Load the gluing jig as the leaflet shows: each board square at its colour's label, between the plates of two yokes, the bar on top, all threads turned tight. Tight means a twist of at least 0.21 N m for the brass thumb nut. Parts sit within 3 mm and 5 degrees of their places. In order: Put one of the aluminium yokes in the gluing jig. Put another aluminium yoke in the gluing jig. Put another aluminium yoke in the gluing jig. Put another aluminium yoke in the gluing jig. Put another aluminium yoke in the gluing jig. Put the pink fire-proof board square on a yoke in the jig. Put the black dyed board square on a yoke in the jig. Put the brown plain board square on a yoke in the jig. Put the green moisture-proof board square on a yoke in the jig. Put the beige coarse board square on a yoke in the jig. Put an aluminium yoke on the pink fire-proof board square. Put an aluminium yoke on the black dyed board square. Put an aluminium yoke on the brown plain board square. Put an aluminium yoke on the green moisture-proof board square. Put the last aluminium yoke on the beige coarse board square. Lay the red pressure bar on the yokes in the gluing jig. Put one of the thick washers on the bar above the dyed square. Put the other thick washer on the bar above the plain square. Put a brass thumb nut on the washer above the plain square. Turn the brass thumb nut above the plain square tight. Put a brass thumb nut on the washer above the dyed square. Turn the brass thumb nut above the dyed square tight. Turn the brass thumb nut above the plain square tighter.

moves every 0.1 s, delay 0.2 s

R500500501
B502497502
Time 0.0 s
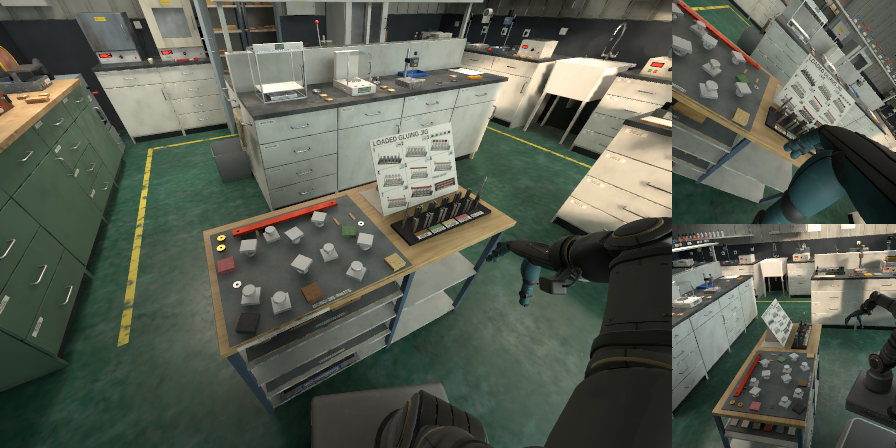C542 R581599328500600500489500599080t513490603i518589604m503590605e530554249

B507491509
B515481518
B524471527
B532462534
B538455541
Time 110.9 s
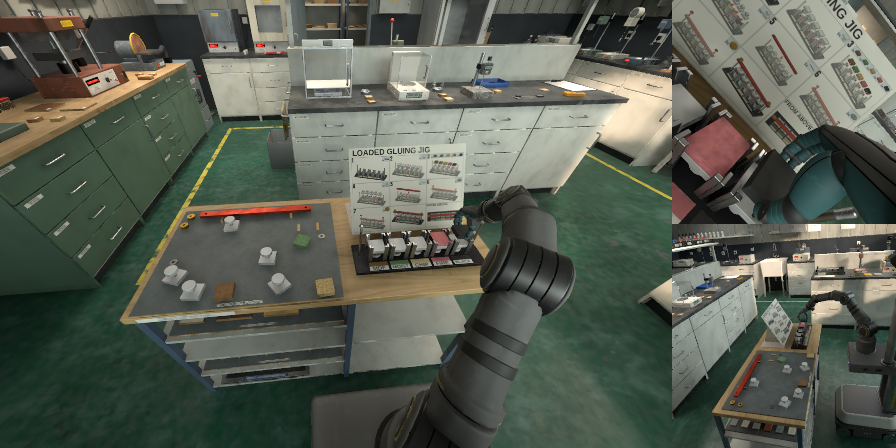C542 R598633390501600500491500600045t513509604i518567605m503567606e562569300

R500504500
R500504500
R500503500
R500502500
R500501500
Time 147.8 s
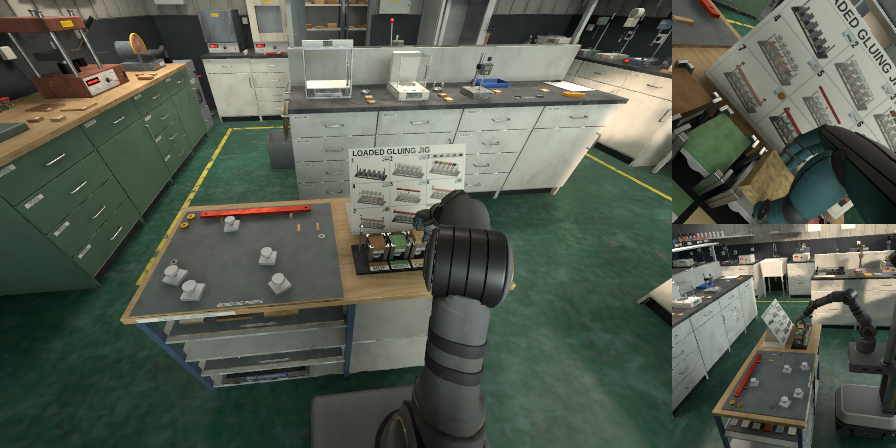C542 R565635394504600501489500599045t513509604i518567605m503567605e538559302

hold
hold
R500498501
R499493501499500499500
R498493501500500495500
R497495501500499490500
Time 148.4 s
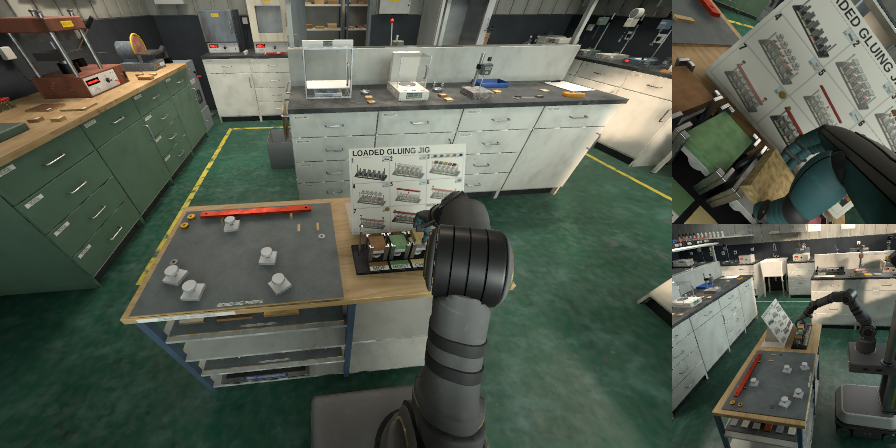C541 R565635394504600500489500599045t513509604i517567605m504567605e538559303

R497498500500499486500
R497500500500499484500
hold
hold
R500501500500500498500
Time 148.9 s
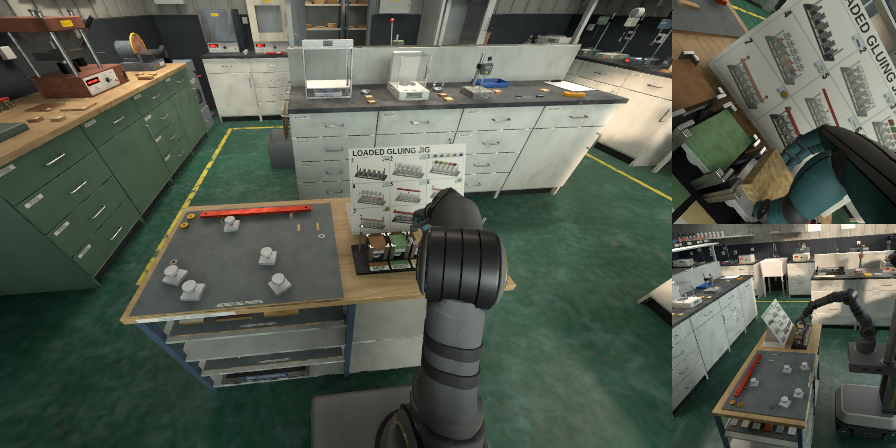C542 R564634394519598500488502599045t513510604i517568606m504568605e533558301

R500503500
R500504500
R500505501
hold
R500504501
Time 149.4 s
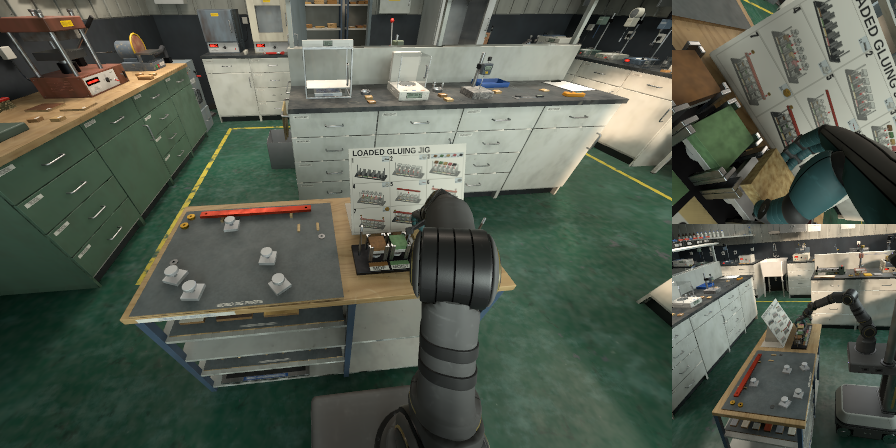C542 R564634394522597501488502599045t513510604i517568606m504568605e533558301

hold
hold
hold
R500499501
R500496501
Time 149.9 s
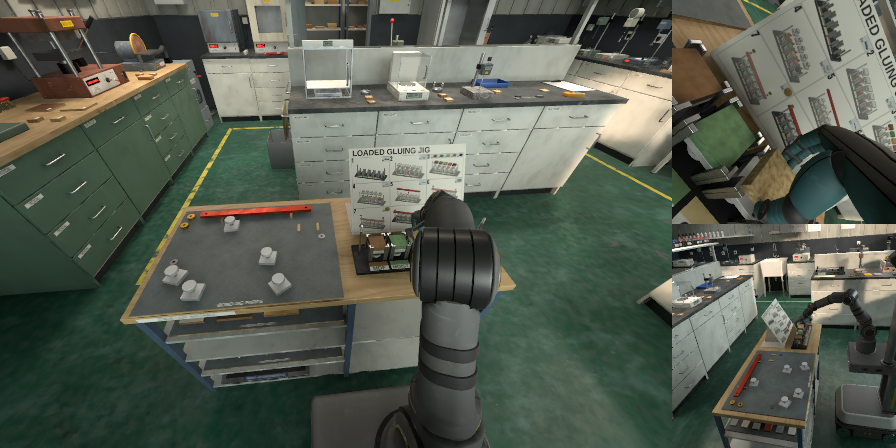C542 R564635394522598501488502599045t513510604i517568605m504567605e533558301

R500496501497499499500
R500497501495499499500
R500501500
R501503500
R500504500
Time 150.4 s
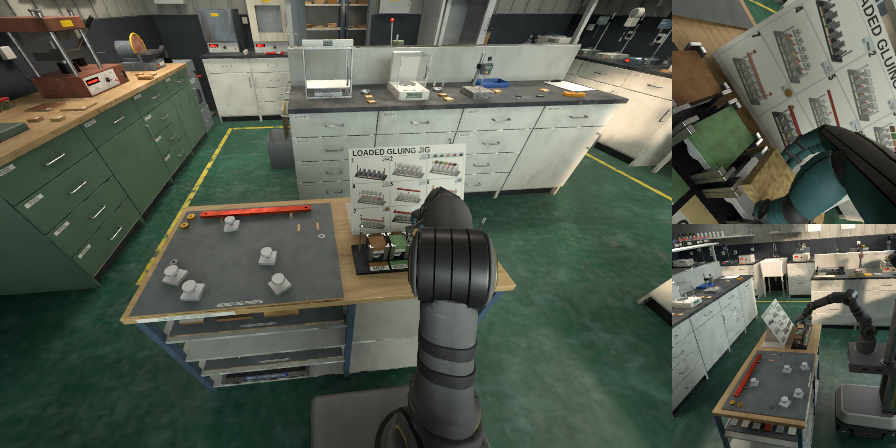C542 R564634394523597497487506599045t513510604i517568606m504568605e532559302

R500504500
R500504501
hold
R501502501
hold
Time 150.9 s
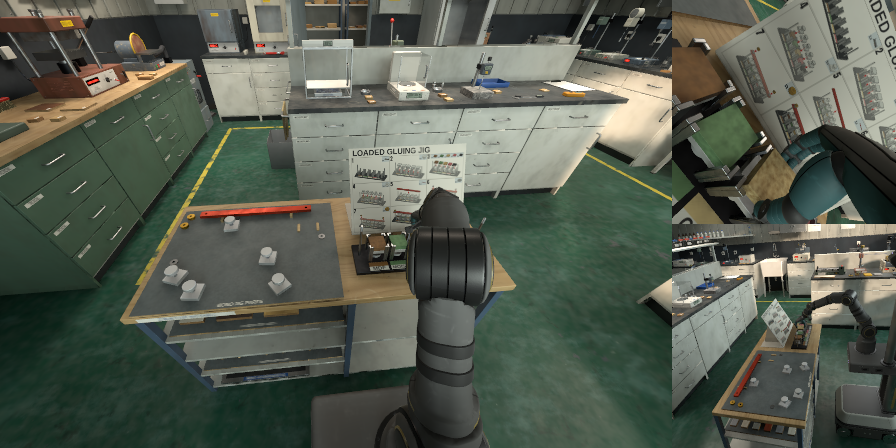C542 R564636394523597496487507599045t514510604i517568606m504568605e532559302

hold
hold
R501496501
R501493501500500501500
R502493501499500506500t499515498i501492499m499496500
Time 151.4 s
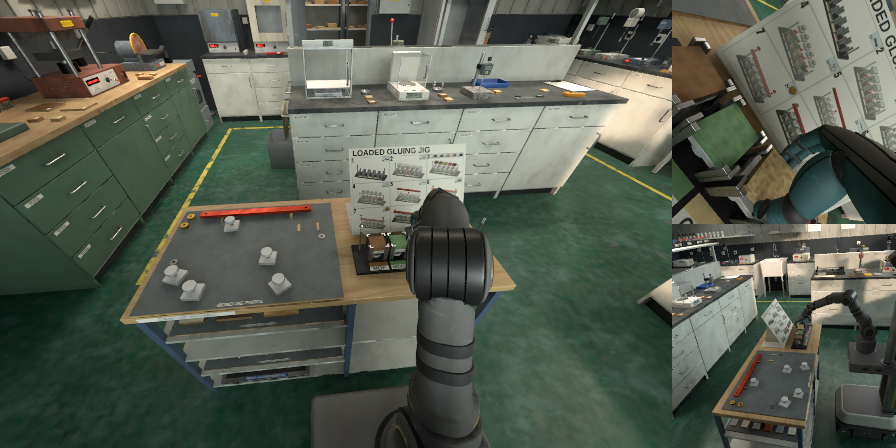C542 R564636394523597496487507599045t514510604i517568606m504568605e532559302

R502496500499500511500
R503498500499500514500
R503499500499500515500
R502499500499500511500
R501500501
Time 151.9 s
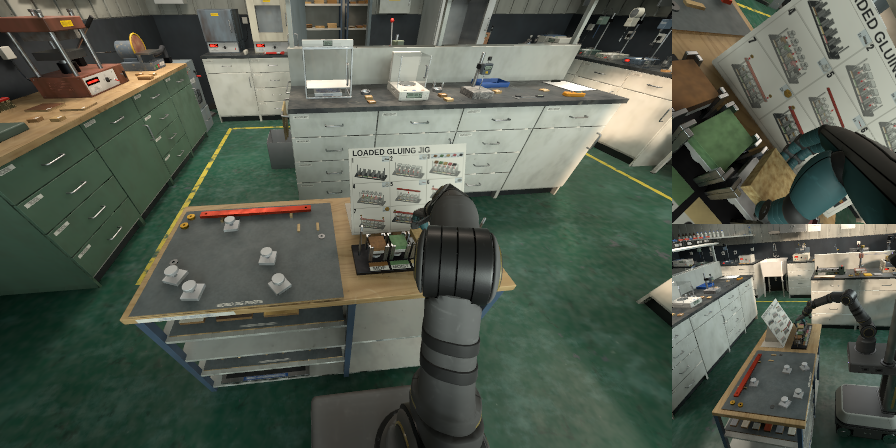C542 R565633387510599495488506599045t512510604i518568605m504569606e535558297

R500502500
R500503500
R500505500
R501505501
Rt502515498m500494499
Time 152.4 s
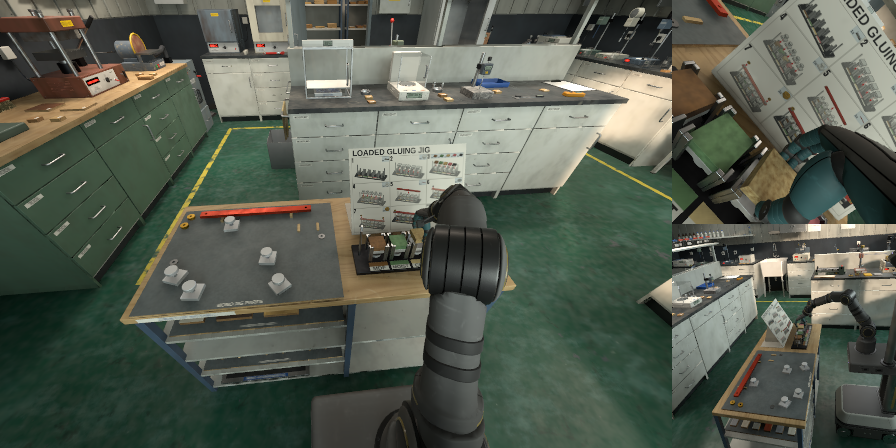C542 R565635394505600495486506599045t512510604i518568605m503568606e538560304

R500504501
hold
hold
hold
R500500500499502500500
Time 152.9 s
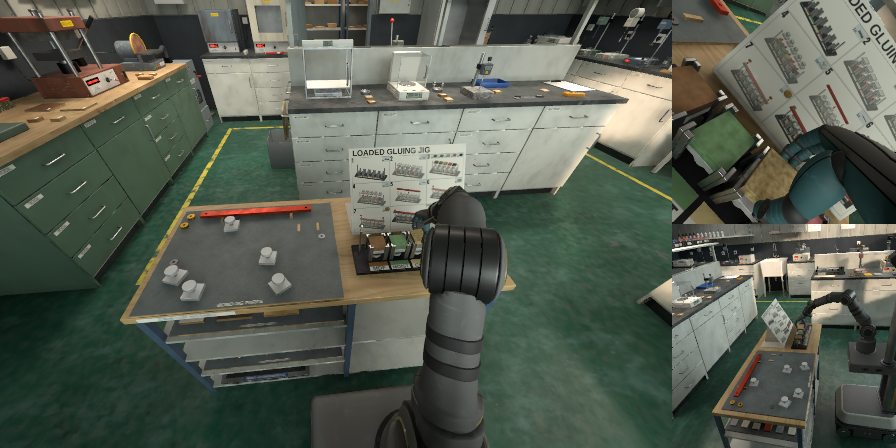C542 R565635394505600495486506599045t514510604i518568605m503568605e538560304

R500498500499503500500
hold
hold
hold
hold
R499499500
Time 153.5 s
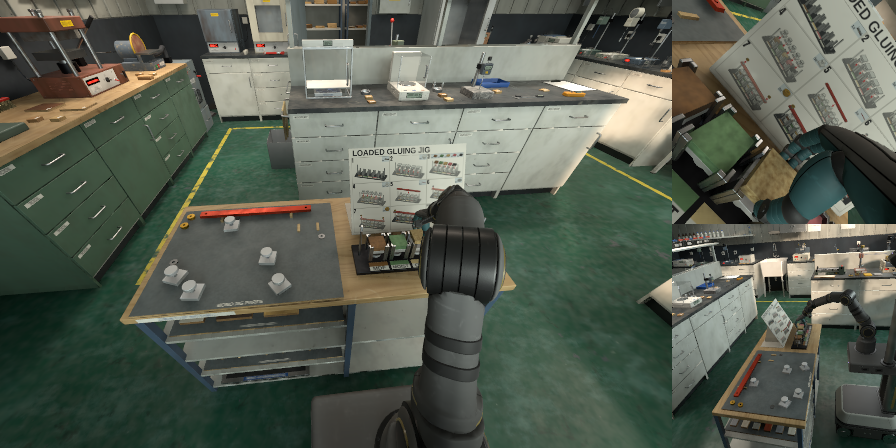C542 R565634387505600494490507599045t514510604i518568605m503568606e536559298

hold
R499500500
R499502500
R499504500
R499504500
hold
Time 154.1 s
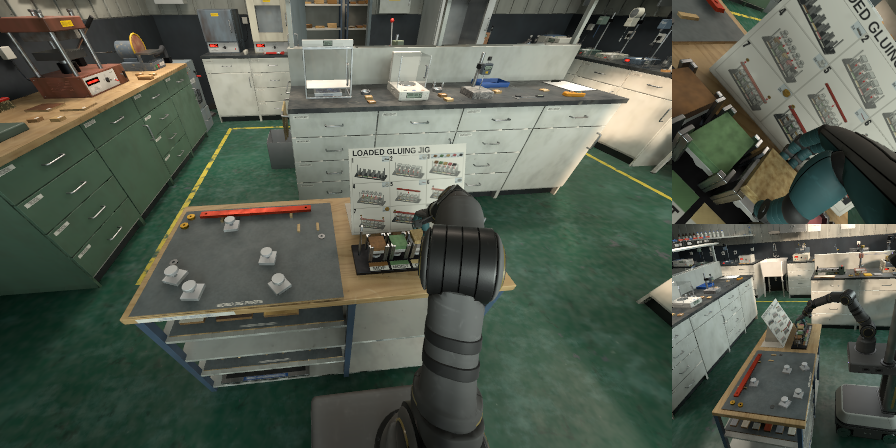C542 R564634387505600494491506599045t513510604i518568605m503568606e536559298

R499502500
hold
R499501500499500500500
hold
hold
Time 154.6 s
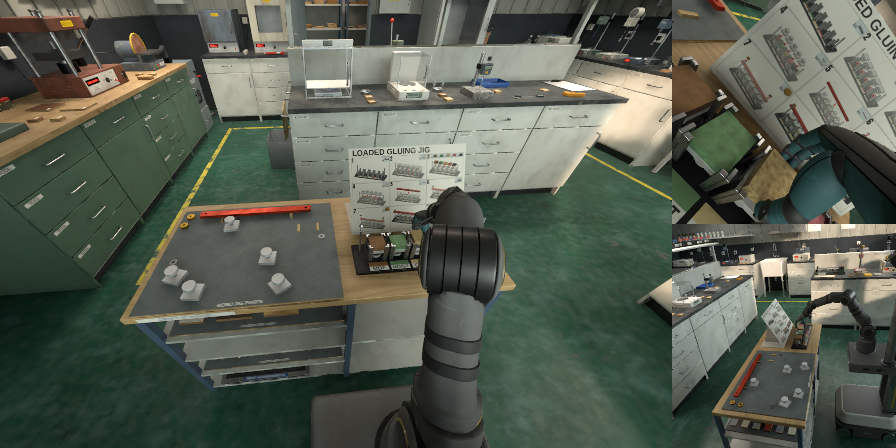C542 R564636393505600494489506599045t513510604i518568605m503568606e537560304

hold
R499505500
R499510500
R499513500
R499512500
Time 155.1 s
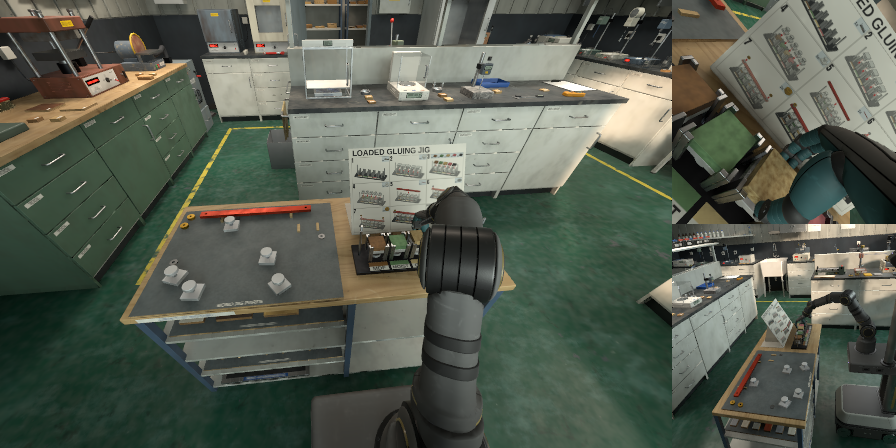C542 R564637393505600493489507599045t513510604i518568605m503568606e537561305

R499508500
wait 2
Rt501512499i499494499m501496499
Rt500504500i500498500m500499500
Rt500499500i500501500m500501500
Rt500499500m500501500
R500501500t500498500i500502500m500502500
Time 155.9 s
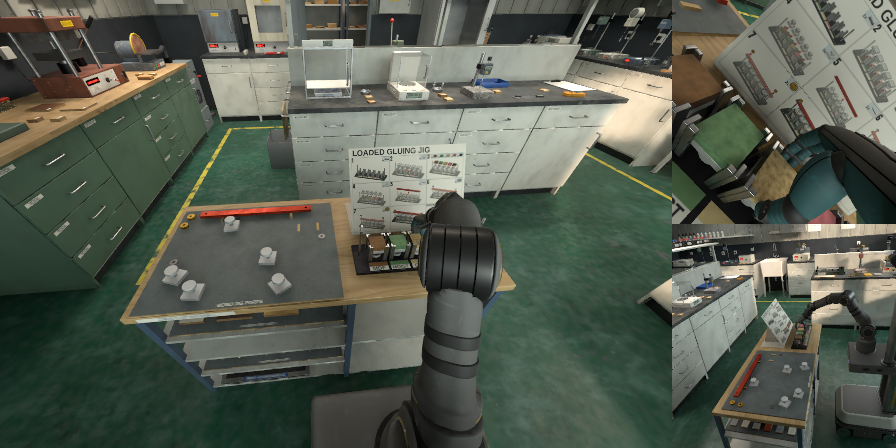C542 R564640393505600493489507599047t512509604i517569605m503569606e537561306

Rt500498500i500502500m500503500
Rt501496500i500504500m500504500
hold
Rt500498500
hold
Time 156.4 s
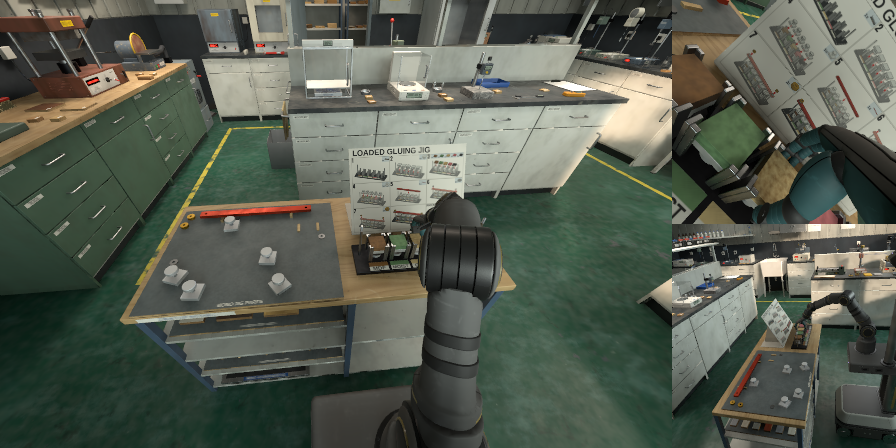C542 R564639387505600493491507599056t513505604i518573605m503573606e536560300

R500498500
R499489500
R495480498
R479477492
R461481483
R446487473501501501500
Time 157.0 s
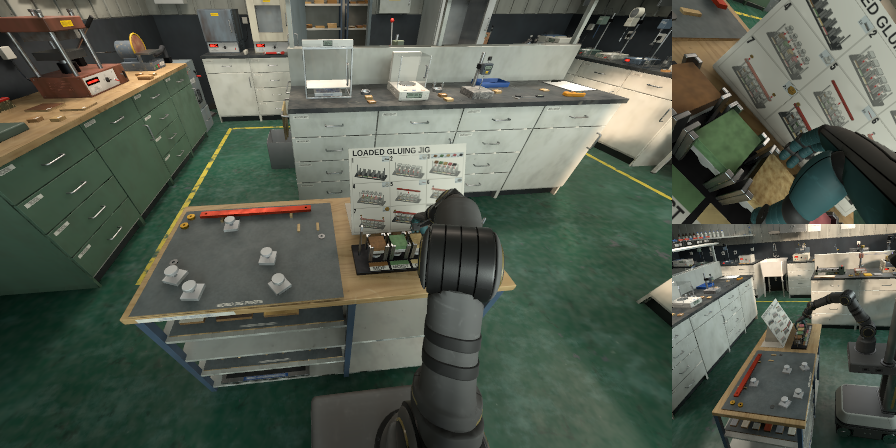C542 R563635387505600493491507599057t512504604i518574605m503574606e535558297

R441491466
R440495462501502501500
R440497461
R440499461500502501500
R440499463501502501500
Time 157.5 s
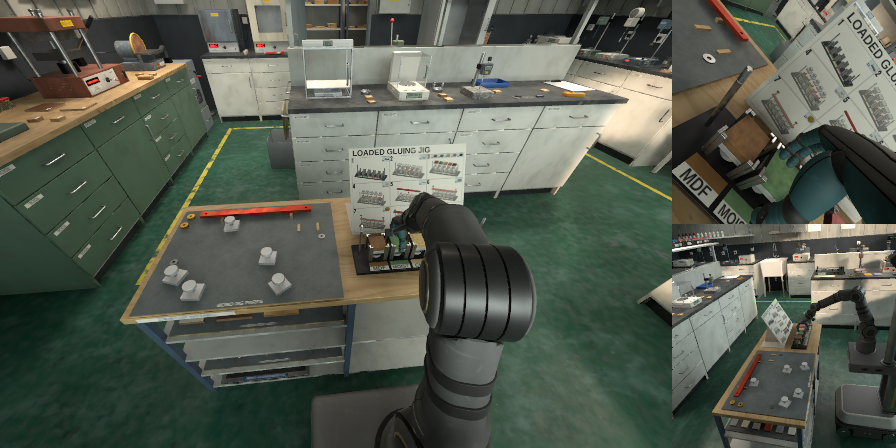C542 R539632380504600495491505599057t512504604i518574605m503574606e532552286

R437500467501502501500
R435500472501502501500
R433501479501502501500
R432501487501503502500
R431502497
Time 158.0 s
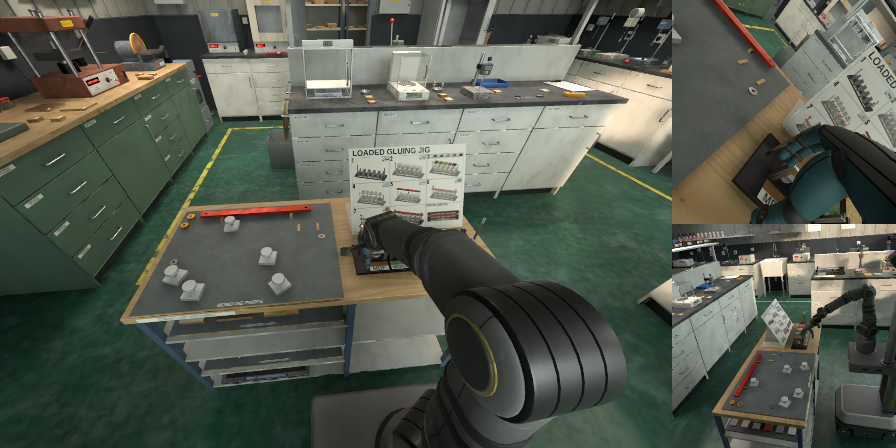C542 R513632366503600496493504600057t512504604i518574605m503574606e534549274

R430502505501503502500
R431503514
R432504520501503501500
R434505526501502501500e454518529
R435505529502502501500
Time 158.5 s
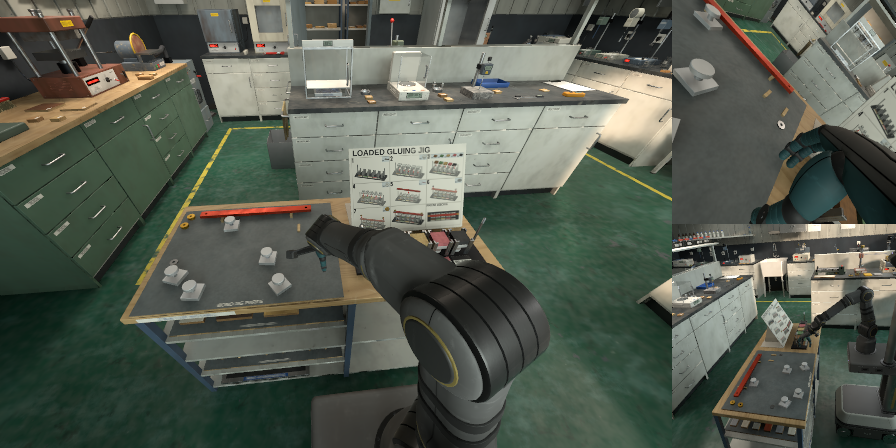C542 R485633369502600498497502600057t512504604i518574605m503574606e523552282

R436505532502502501500
R437506532
R438508530501501502500
R441510526501501502500
R451511519
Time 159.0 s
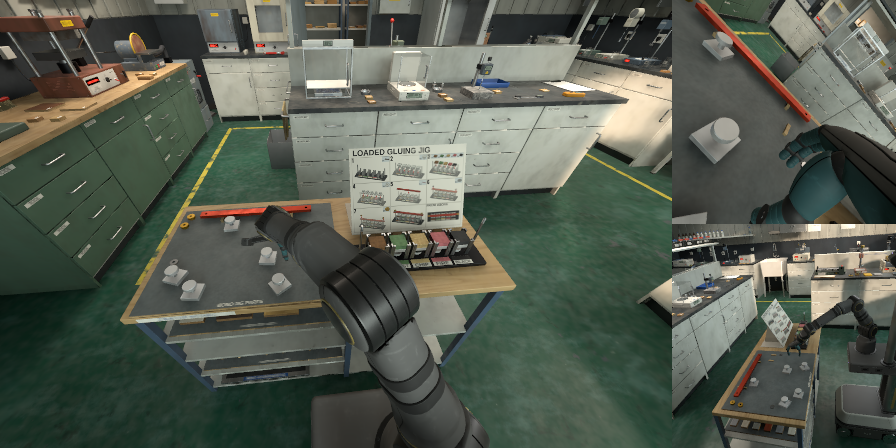C542 R458635381501600499500501600057t512504604i518574605m503574606e504564295

R464512512
R480509506
R491505502
hold
R500499500501500500500
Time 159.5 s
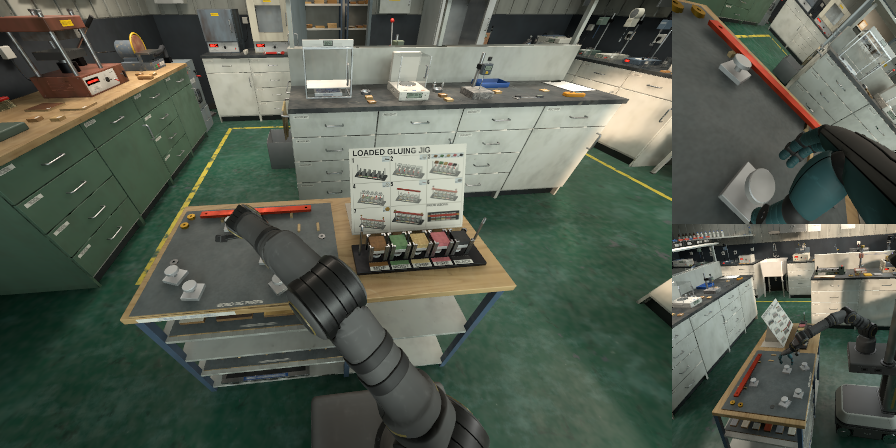C542 R443639381500600499502501600057t512504604i518574605m503574606e494574296

hold
hold
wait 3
R502499501
hold
hold
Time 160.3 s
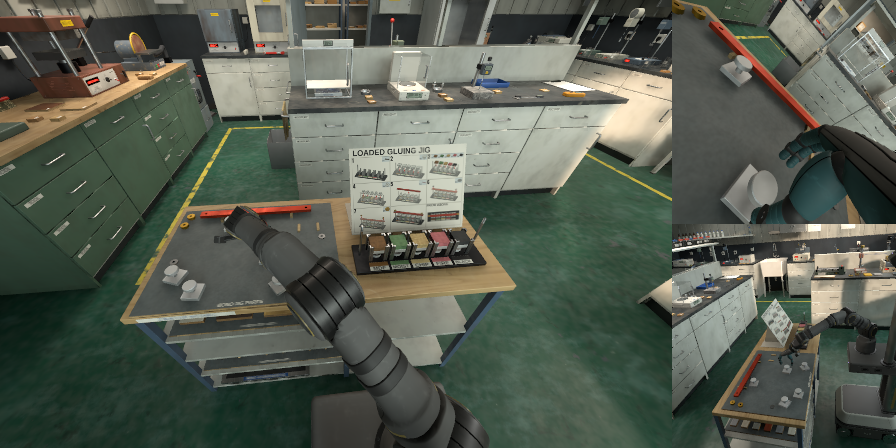C542 R443639381500600500502500600057t512504604i518574605m503574606e494574296

hold
R501509500
R501519500
R501529500
R501530500
R501527500
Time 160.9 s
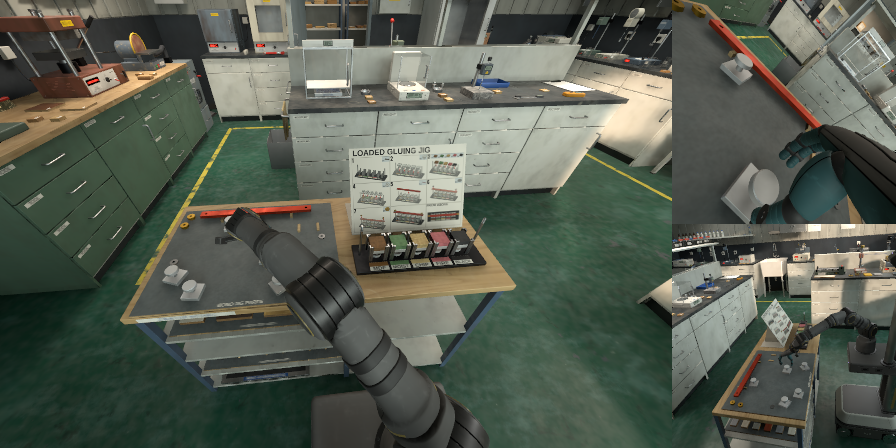C542 R443643386500600500501500600057t512504604i518574605m503574606e494576301

R501521500
R501513501
hold
hold
hold
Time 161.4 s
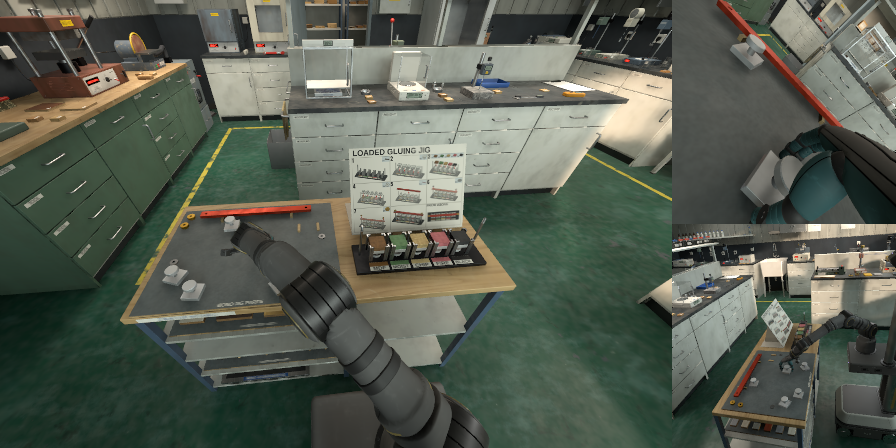C542 R443651381500600500502500600057t512504604i518574605m503574606e491578297

Rt500504500i500497500m500497499
Rt500506500i500495500m500495500
Ri500495500m500495500
Rt500505500i500495500m500495500
Rt500499500i500495500m500495500
Rt500503500i500498500m500499500
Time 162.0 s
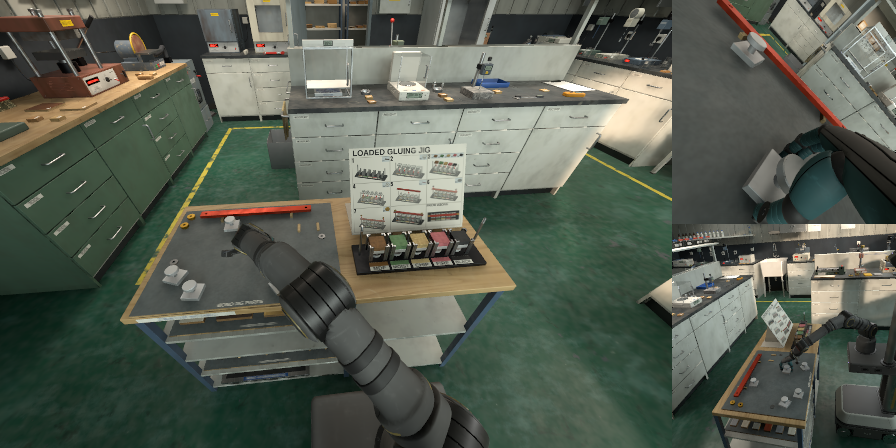C542 R444652381500600500502500600048t512509604i518569605m503569605e491578297

Rt501510499i500495499m500498499
Rt501518498i500492499m500497499
R501497500t501519498i500491499m500496499
R501488500t501518498i500489499m500493499
R503475500
R510459501
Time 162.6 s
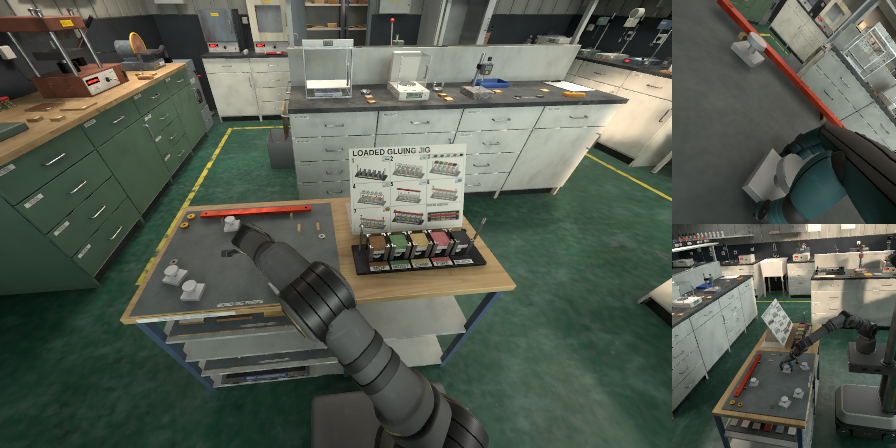C542 R444651381500600500502500600045t513511604i518568605m503569605e491577297

R519447501
R532443502500499500500
R543446503
R553453504
R560460504500499500500
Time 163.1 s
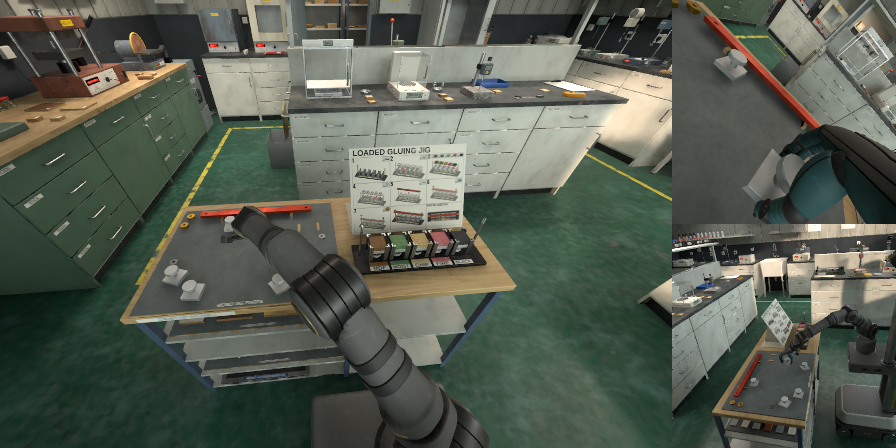C542 R450634382500600500502500600045t513510605i518568605m503568605e500567293

R564467504
R568472504500498500500
R569477505
R570481505499498500500
R571485505
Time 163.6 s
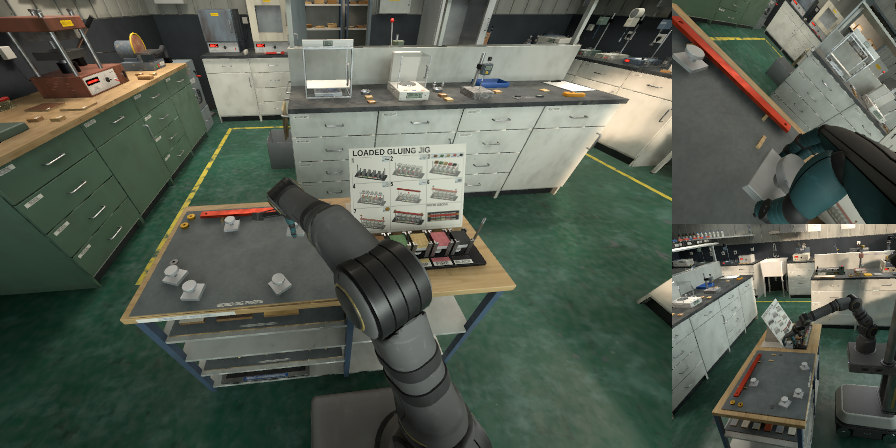C542 R475619383500600501500499600045t513510605i518568605m503568605e515556287

R572488505499498499500
R573491505
R573493505500498500500
R572496505
R572498505500498500500
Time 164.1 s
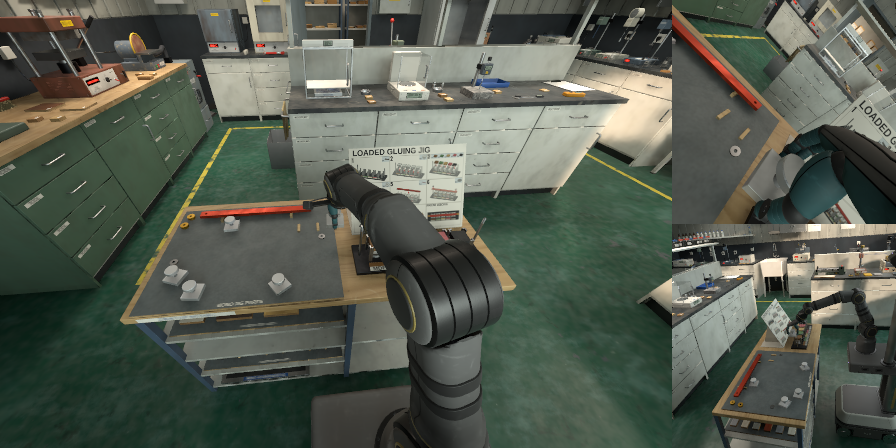C542 R504614385500600500497500600045t513510605i518568605m503568605e526552283

R572501505
R573502505
R573504505500499500500
R572506505500498500500
R572510505
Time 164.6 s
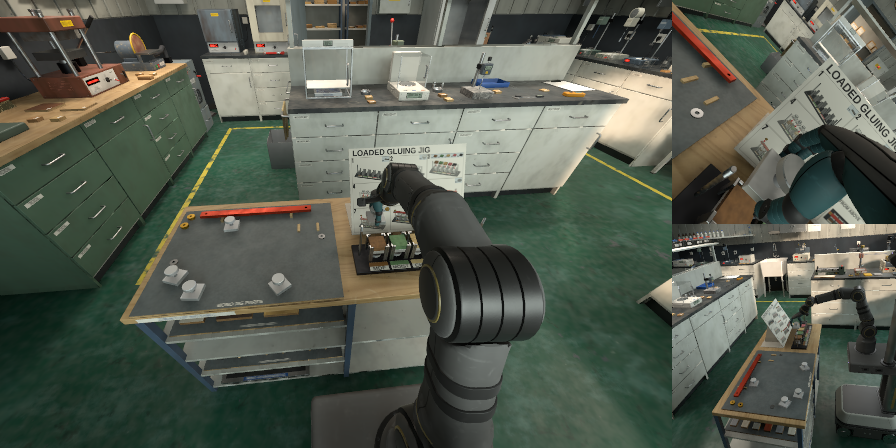C542 R533615392500600500494500600045t513510605i518568605m503568605e534553289

R571512505
R571516505500499499500
R569519504
R565526504500499499500
R558531504500499500500
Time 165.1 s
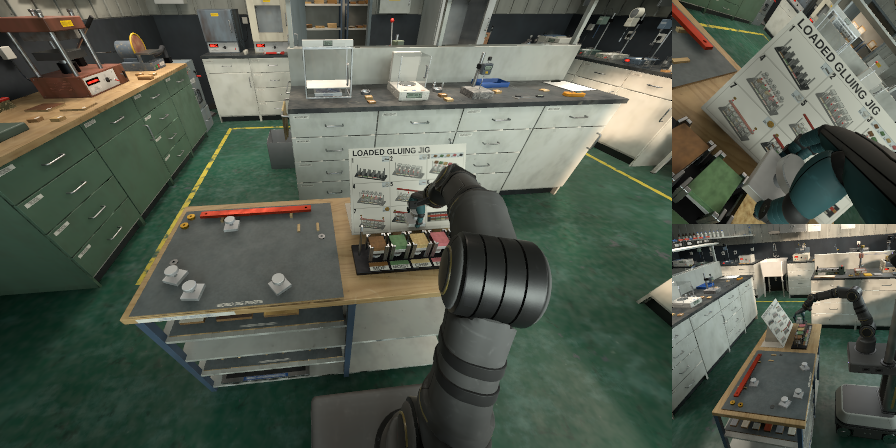C542 R562619388500600500493500600045t513510605i518568605m503568605e541555291

R542533503
R525530502
R511520500
hold
R501503500
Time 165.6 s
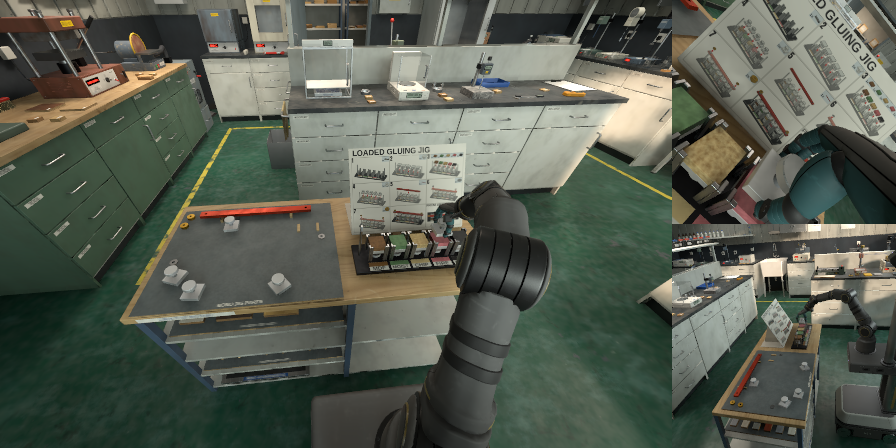C542 R582632389500600500492500600045t513510605i518568605m503568605e549561298

hold
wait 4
R499499500
hold
hold
hold
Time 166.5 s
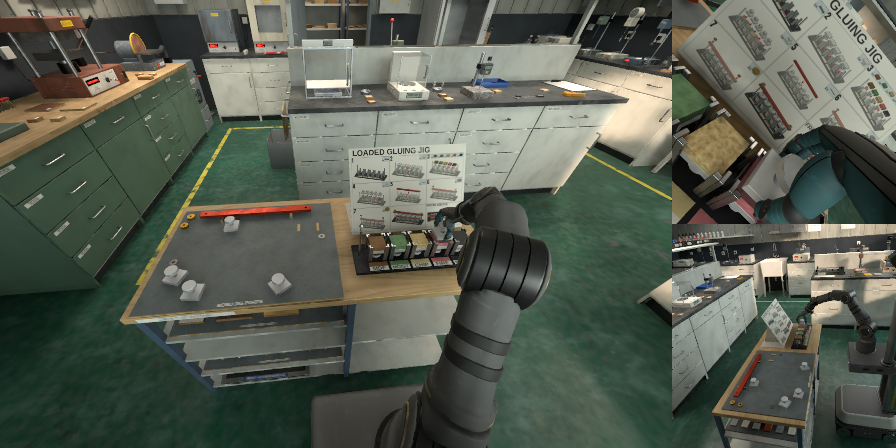C542 R582633389500600500492500600045t513510605i518568605m503568605e550562298

R500502500499500500500
R500504500498500501500
R500506500
R500506500
R500506500
R500505500
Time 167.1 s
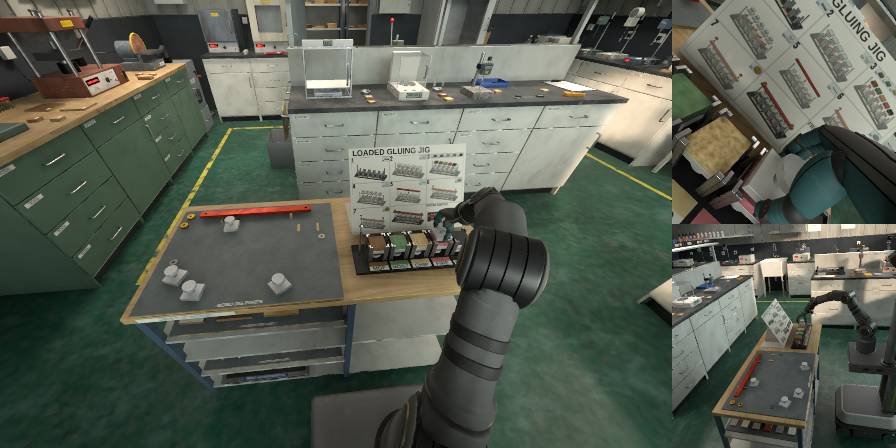C542 R582634389499600498492502600045t513510605i518568605m503568605e550562299

R500504500
hold
R500501500
hold
hold
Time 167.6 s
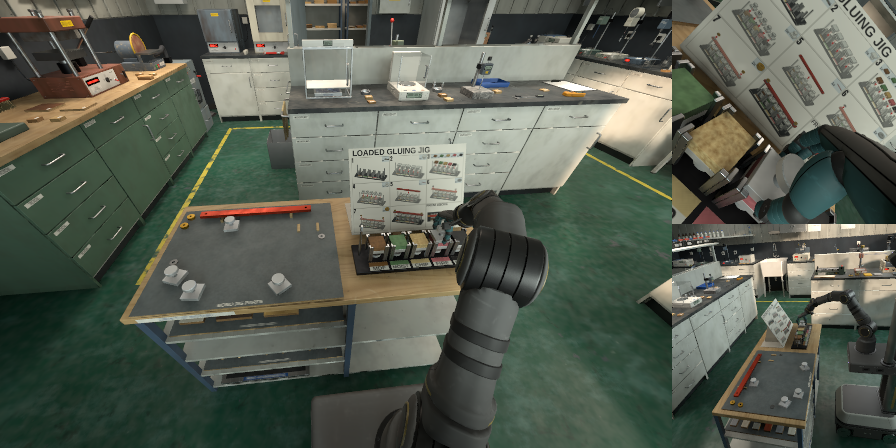C542 R582636389499600498492502600045t513510605i518568605m503568605e550563300

Rt500509499i499494499m500497499
Rt500501500i500499500m500499500
Rt500499500i500501500m500501500
Rt500499500i500502500m500502500
Rt500498500i500502500m500503500
Rt500498500i500503500m500503500
Rt500496500i500504500m500503500
Rt500497500i500503500
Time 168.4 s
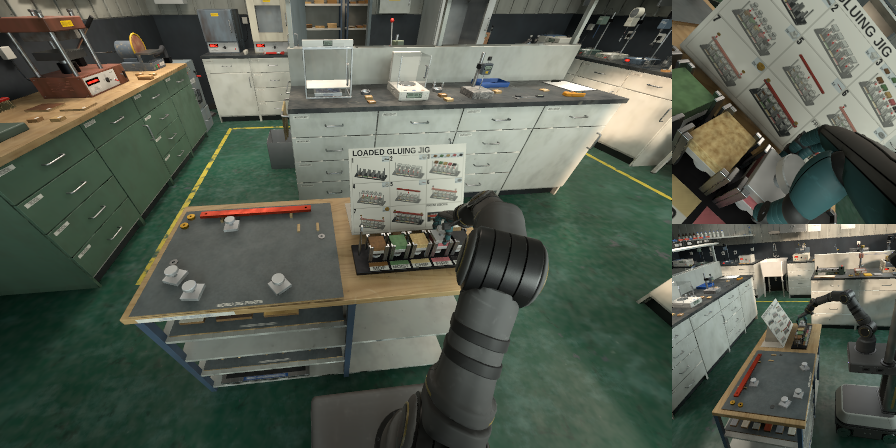C542 R582636389499600498492502600051t512507605i518571605m503571605e550563300

Rt500498500
Rm500501500
R500494500
R500484500
R494471499
R483462496499499500500
R467461491500497500500
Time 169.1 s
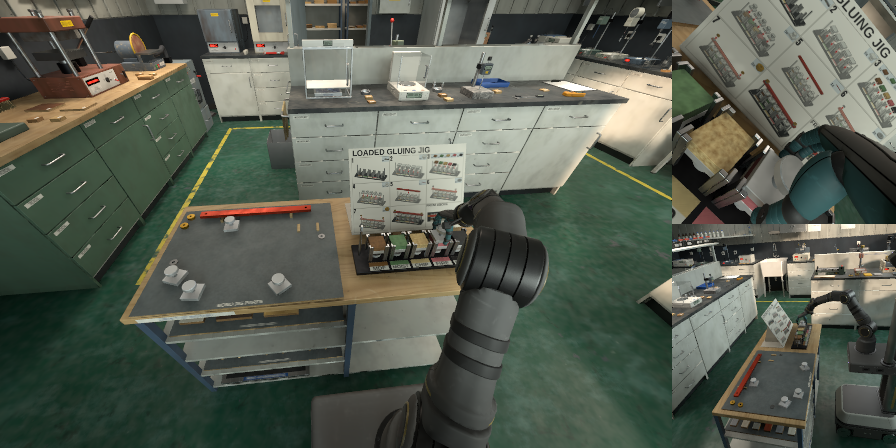C542 R582633388499600498492502600056t512505605i518573605m503574605e549562299

R451468486500495500500
R440476483500493500500
R434483481500492500500
R432486481500491500500
R431489480500490500500
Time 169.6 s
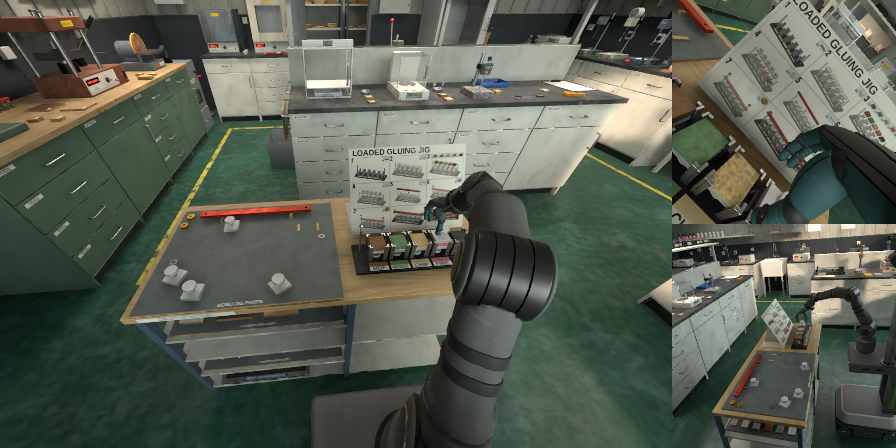C542 R565621390500600498485502599056t512505605i518573605m503574605e542555294

R431490481500489500500
R431492481499489500500
R432493481499489500500
R431494480500488501500
R431496480500488501500
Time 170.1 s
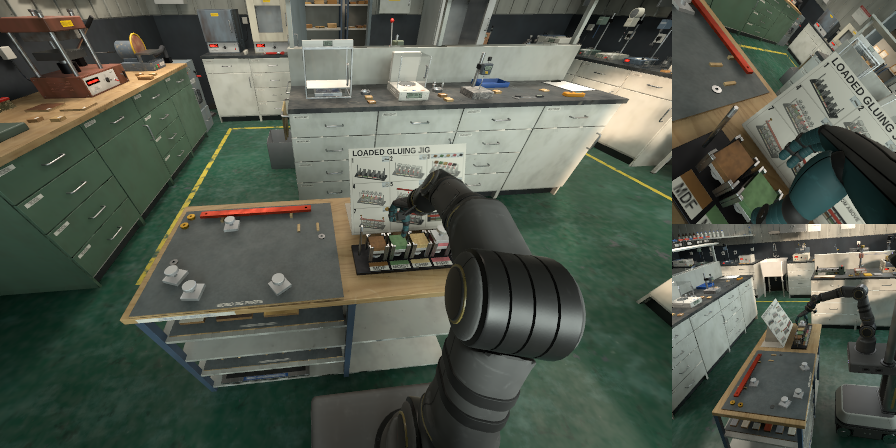C542 R537617382500600499471501596056t512505605i518573605m503574605e536551283

R431497480500488501500
R431500481500488500500
R431501481500488500500
R431503481500488500500
R431505481500488501500
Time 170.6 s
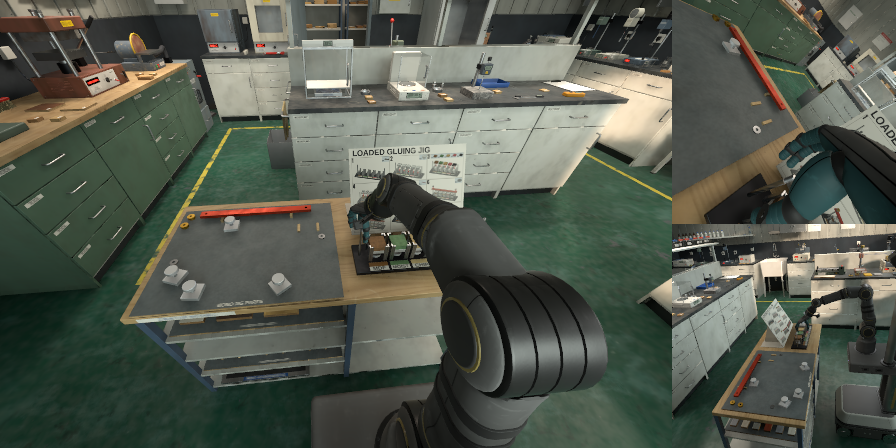C542 R509616374501600499456501590056t512505605i518573605m503574605e534550277

R432509481500489501500
R432513481501489501500
R434518481500490501500
R436524481500490501500
R442532483500491501500
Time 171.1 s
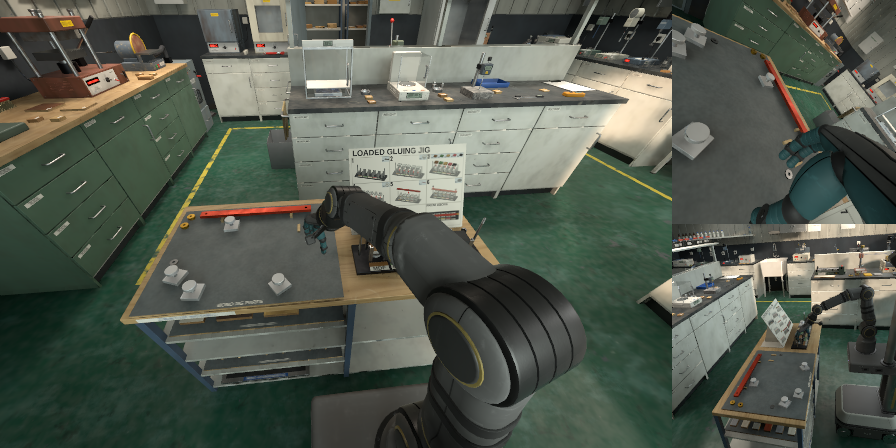C542 R480619366501600500442501581056t512505605i518573605m503574605e530550280

R450541486501492500500
R462544489501494500500
R477541493
R489530497
R497517499
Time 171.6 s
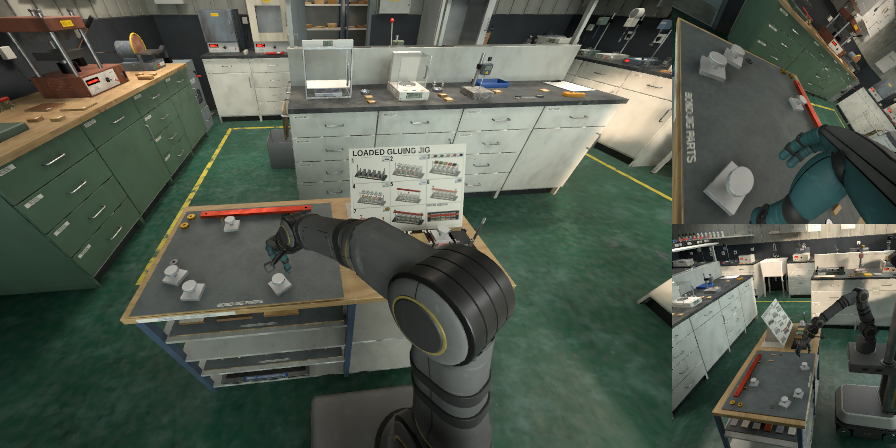C542 R459634360501600500433501574056t512505605i518573605m503574605e523554289

R499507500500500501500
hold
hold
hold
hold
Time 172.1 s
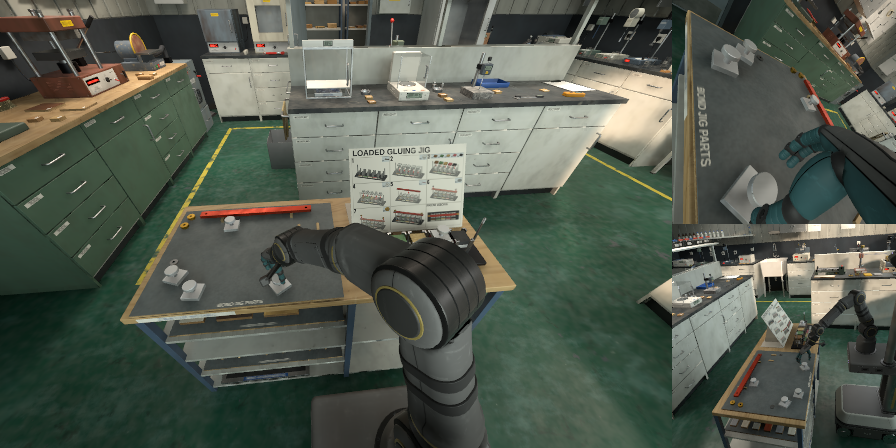C542 R457640359500600500432500574056t512505605i518573605m503574605e522555290

hold
R502499501
hold
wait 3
R501510500
R501520500
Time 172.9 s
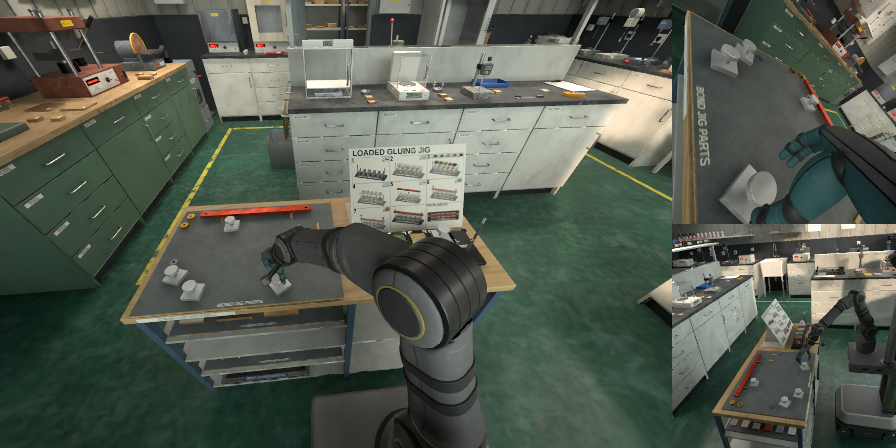C542 R457640360500600500432500574056t512505605i518573605m503574605e522555290

R501529500
R501530500
R501527500
R501521500
R500513500
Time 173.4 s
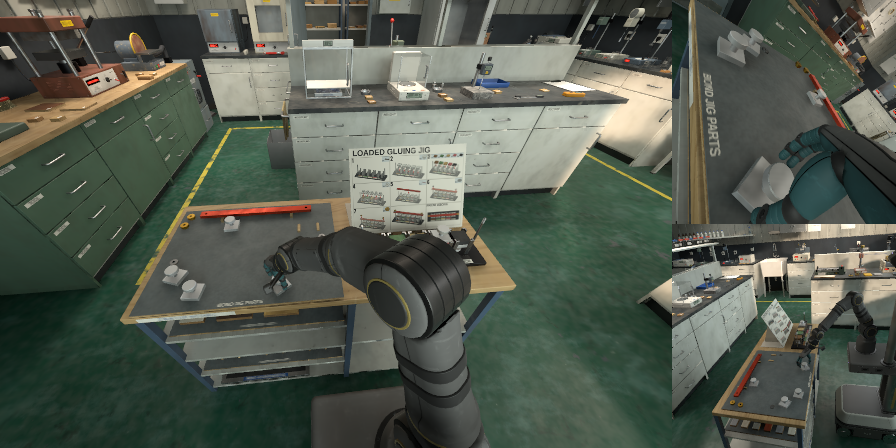C542 R457651360500600500432500574056t512505605i518573605m503574605e519557294

hold
hold
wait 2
Rt500505500i500494500m500495500
hold
Rm500495500
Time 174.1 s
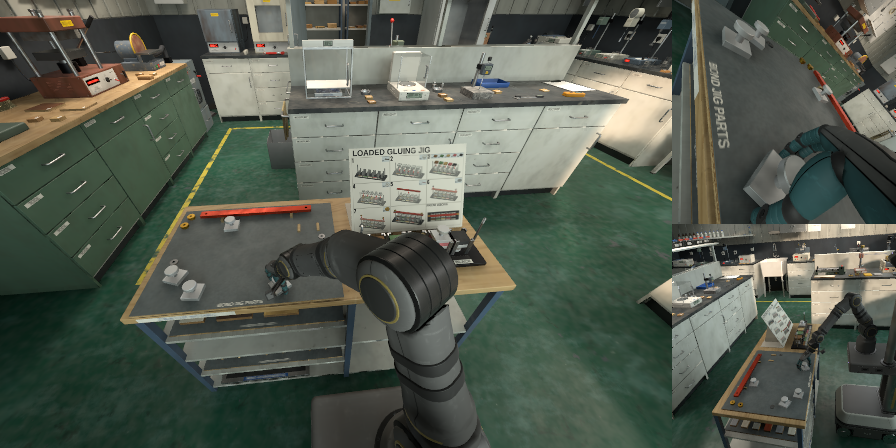C542 R457653359500600500432500574056t512505605i518573605m503574605e518558296

Rt500504500i500499500m500495500
Rt500499500m500495500
Rt500504500i500497500m500499500
Rt501511499i500493499m500498499
Rt501518498i500489499m500496499
